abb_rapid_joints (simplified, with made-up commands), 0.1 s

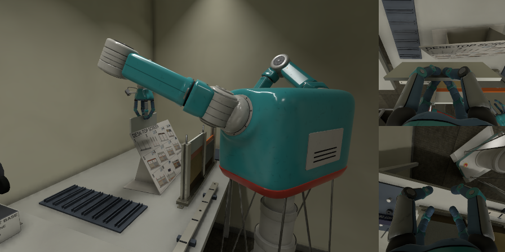R joints 125 44 -138 121 -69 34 152, 382 -197 147, 0 0 -100, -16 99 0, 49, tips 0 -31 123, 32 0 123, 0 31 123, -31 0 123. L joints 109 76 -95 95 -66 89 31, 471 343 333, -1 0 -100, 99 -12 -1, 9, tips 0 11 122, 12 0 122, 0 -11 121, -11 0 121. Torso joints 399. Base. Camera -404 637 477, 84 -51 -19, -51 -86 3
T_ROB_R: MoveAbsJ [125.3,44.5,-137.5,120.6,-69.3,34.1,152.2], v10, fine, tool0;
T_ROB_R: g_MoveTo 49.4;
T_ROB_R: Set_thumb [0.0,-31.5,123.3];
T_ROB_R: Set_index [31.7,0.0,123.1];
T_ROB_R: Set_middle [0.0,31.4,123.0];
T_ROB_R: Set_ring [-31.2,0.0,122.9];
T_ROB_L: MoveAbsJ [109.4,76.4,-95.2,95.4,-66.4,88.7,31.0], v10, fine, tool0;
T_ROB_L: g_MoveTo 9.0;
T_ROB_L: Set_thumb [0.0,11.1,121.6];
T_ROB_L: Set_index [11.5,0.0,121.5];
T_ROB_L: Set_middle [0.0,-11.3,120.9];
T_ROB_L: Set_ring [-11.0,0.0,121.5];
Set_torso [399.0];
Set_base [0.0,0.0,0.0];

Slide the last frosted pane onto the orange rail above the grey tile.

T_ROB_R: Set_thumb [0.0,-31.8,123.2];
T_ROB_R: Set_index [31.8,0.0,123.1];
T_ROB_R: Set_middle [0.0,31.5,122.9];
T_ROB_R: Set_ring [-31.3,0.0,122.8];
T_ROB_L: MoveAbsJ [110.5,70.5,-93.6,96.5,-65.4,87.8,38.5], v400, fine, tool0;
T_ROB_L: g_MoveTo 0.0;
T_ROB_L: Set_thumb [0.0,-3.7,112.6];
T_ROB_L: Set_index [-11.2,0.0,105.7];
T_ROB_L: Set_middle [0.0,8.7,107.9];
T_ROB_L: Set_ring [11.0,0.0,106.6];
